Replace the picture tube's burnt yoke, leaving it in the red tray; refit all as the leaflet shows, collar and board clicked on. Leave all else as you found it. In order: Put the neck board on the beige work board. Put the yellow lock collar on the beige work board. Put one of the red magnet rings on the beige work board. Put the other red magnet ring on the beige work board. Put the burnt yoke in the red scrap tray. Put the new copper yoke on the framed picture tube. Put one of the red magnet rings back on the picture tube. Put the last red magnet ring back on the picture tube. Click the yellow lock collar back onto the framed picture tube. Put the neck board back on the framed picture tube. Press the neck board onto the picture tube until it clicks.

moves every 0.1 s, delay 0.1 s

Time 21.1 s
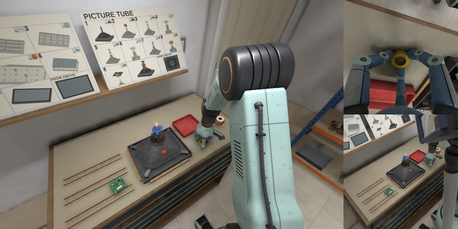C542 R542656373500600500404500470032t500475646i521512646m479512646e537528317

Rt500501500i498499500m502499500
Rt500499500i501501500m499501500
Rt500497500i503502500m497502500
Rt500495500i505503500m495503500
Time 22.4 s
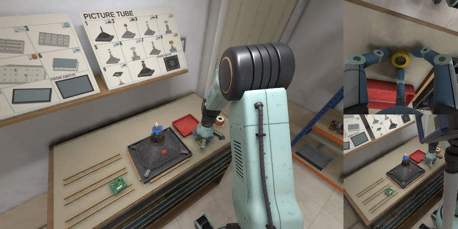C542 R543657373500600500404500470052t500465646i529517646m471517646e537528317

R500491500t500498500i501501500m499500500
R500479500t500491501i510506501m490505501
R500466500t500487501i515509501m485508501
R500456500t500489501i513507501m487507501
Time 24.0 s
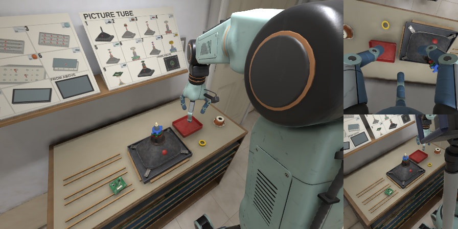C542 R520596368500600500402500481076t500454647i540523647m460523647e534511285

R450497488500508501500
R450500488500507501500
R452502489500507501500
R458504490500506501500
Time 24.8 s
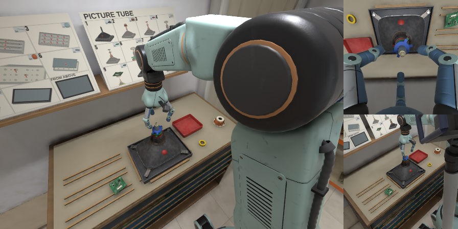C542 R484599359501600500400501501076t500454647i540523647m460523647e526513288

R501532500
R501531500
R500527500
R500521500
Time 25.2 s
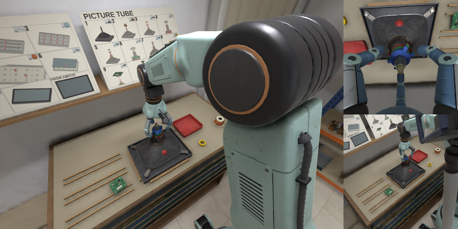C542 R483613359500600499400500501076t500454647i540523647m460523647e524515291

R500512500
hold
hold
hold
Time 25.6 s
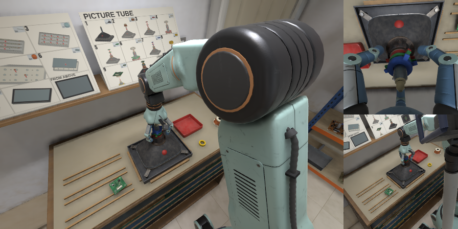C542 R483619359500600500400500501076t500454647i540523647m460523647e523516293

Rt500505500i496497500m504498500
hold
Rt500505500i496497500m504498500
Rt500506500i495498500m504498500
Rt500506500i495498500m504498500
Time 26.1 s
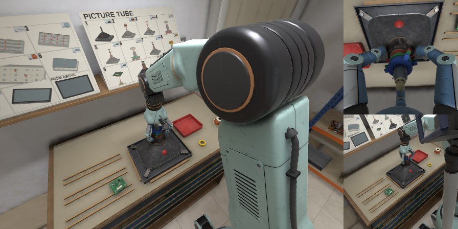C542 R483619359500600500400500501067t500459647i536520647m464521647e523516293

Rt500506500i495498500m504497500
Rt500506500i495497500m504497500
Rt500506500i495497500m504497500
Rt500506500i495497500m505498500
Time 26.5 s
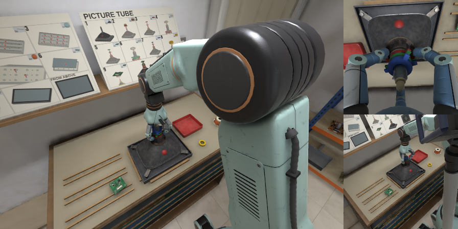C542 R483619359500600500400500501055t500466647i531518647m468518647e523516293

Rt500506500i495497500m505498500
Rt500506500i495497500m504498500
Rt500501500i495497500m504497500
Rt500500499i495497500m504497500
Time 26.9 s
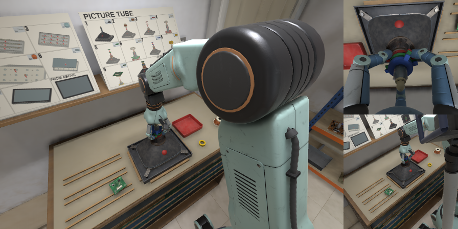C542 R483618359500600500400500501043t500472647i525515647m473516647e523516293

Rt500503499i498498499m501499500
Rt500507498i496497498m504498499
Rm504499498
R500498500m504498498
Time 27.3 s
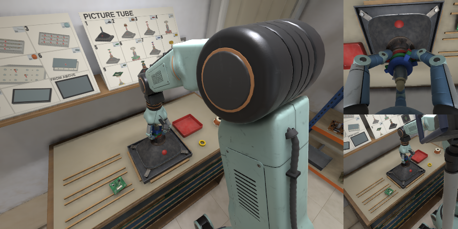C542 R483618359500600500400500501040t500473647i524514647m475514647e523516293

R500495500
R500492500i495496498
R500491500
R500493500
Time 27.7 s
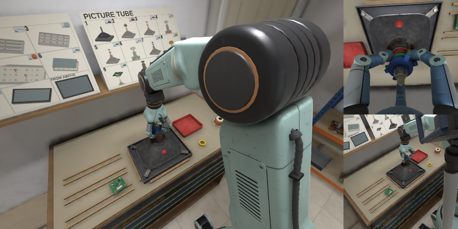C542 R483616359500600500400500501040t500473647i524514647m475515646e523515292

hold
R500499500
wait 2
R500492500
R500482500
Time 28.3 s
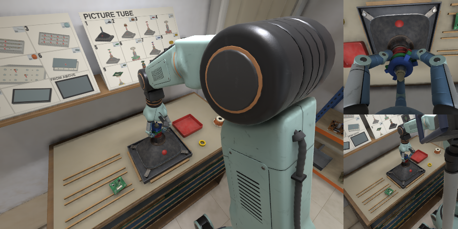C542 R483615359500600500400500501040t500473647i524514647m475515646e524515292

R500474500
R501469500
R502469500
R505473501
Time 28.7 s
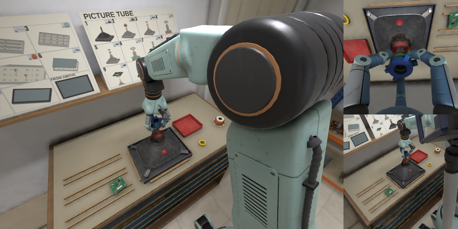C542 R483604359500600500400500501040t500473647i524514647m475515646e526513289

R514482503
R523490506
R534496509
R542500510
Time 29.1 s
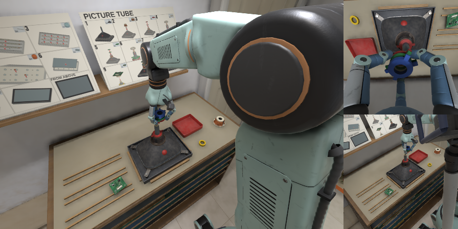C542 R489596360500600500400500501040t500473647i524514647m475515646e529512286

R548501511
R550501512
R550505513
R550510513
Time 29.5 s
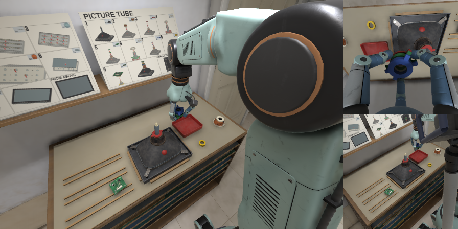C542 R510596365499600499400499501040t500473647i524514647m475515646e532511285

R548517512
R544524511
R538533509501500499500
R531540507
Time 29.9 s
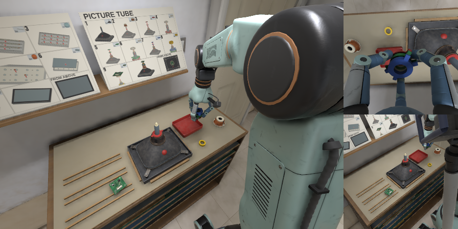C542 R531603370499600499400499501040t500473647i524514647m475515646e535512289

R523546506
R516550505
R509551502
R504550500
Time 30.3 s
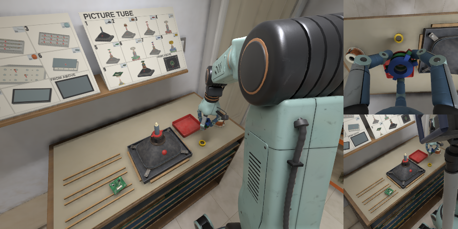C542 R542623373500600500400500501040t500473647i524514647m475515646e537516299

R501545500
R500538500
R500529500m503497499
R500518500
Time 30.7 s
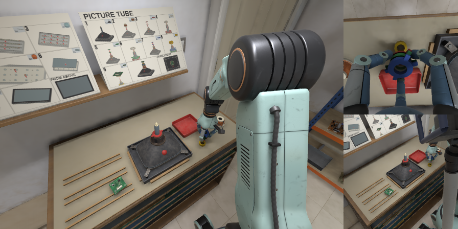C542 R543643373500600499400500501040t500473647i524514647m475515646e537522309

R500509499
hold
hold
hold
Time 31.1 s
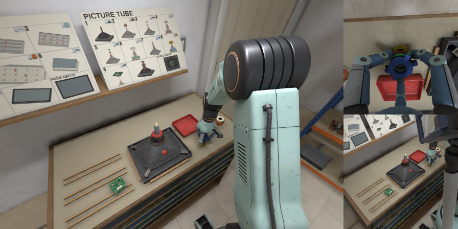C542 R543648373500600500400500501040t500473647i524514647m475514646e537524312

R499505501
R499510501
R500512500
R500511499
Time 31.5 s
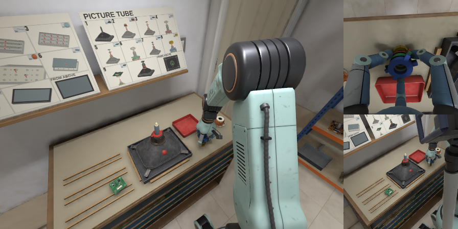C542 R543651373500600500400500501040t500473647i524514647m475514646e537525313

R500510500
R500509500
R500505500
hold
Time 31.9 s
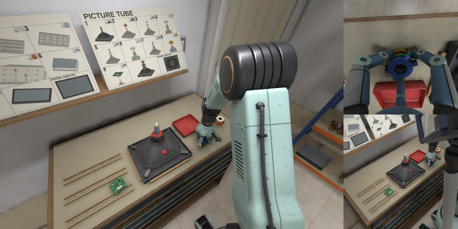C542 R543655373500600500400500501040t500473647i524514647m475514646e537527316

hold
Rt500502499i498498499m502499499
Rt500501500i500499500m501500500
Rt500498500i502501500m498501500
Rt500496500i504502500m496502500
Rt500488500i509505500m490505500
Rt500482499i516509499m486508500
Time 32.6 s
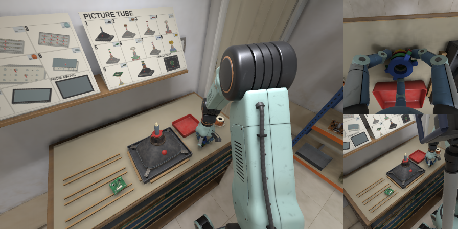C542 R543655373500600500400500501046t500470647i527516647m472516646e537527316

Rt500486499i512507499m490506500
Ri507504500
hold
Ri501500500
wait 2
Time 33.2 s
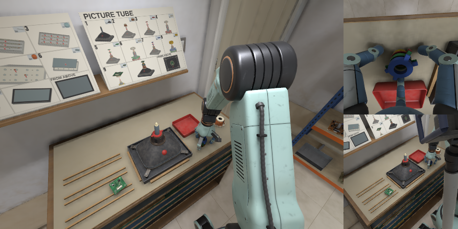C542 R543655373500600500400500501076t500454646i540523647m461523646e537527316

R500490500
R500478500
R500464500
R500454500
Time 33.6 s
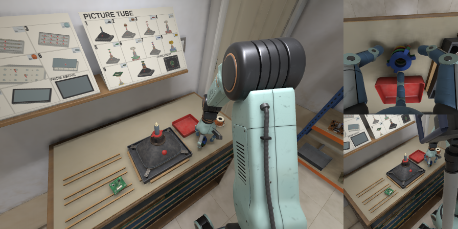C542 R543649373500600500400500501076t500454646i540523646m461523646e537525313

R500449499
R499447500
R495447499
R490447498
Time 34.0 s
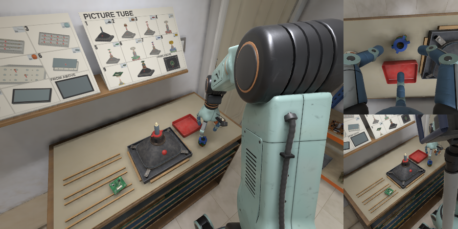C542 R542626373500600500400500501076t500454646i540523646m461523646e537517301

R483450496
R476453494
R468460492499498500500
R460468491499496501500
